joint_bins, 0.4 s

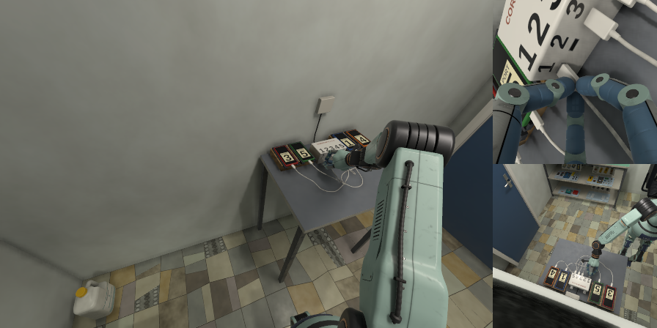R joints 45 54 79 86 35 65, 578 -422 54, 72 0 -70, -70 1 -72, 4, tips 0 -9 144, 8 5 145, -9 6 145. Torso joints 279. Base. Camera 49 184 713, 68 -23 -70, -32 -95 0

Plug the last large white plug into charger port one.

128 128 127 128 128 128 18 128 125 130 133 131 131 123 130 131 128 128 128 128
